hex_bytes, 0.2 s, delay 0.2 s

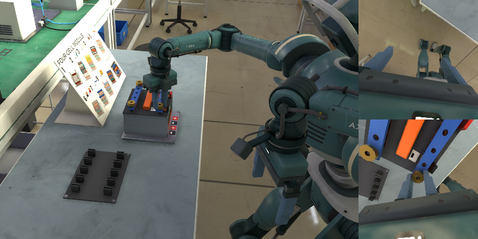R -41 674 1068, 0 100 -1, 79 1 61, 24. L 191 494 482, 0 100 0, -17 0 98, 110. Base. Camera 824, 2 57 82, 100 -4 0

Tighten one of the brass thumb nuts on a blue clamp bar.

800800800800800800FDB800800800800800800000800800800
